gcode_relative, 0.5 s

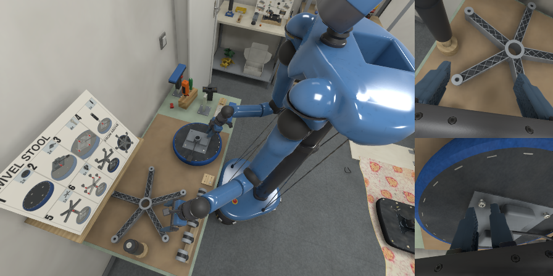R 392 -72 100, 38 17 -91, -43 91 -1, 21. L 470 513 225, 63 13 -77, 21 -98 0, 94. Base. Camera 310 678 1129, 7 -57 -82, -97 -22 7

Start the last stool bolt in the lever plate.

T1 G91 G1 X-27.2 Y99.5 Z20.0 A-4.2 B5.3 C31.7 S21.4
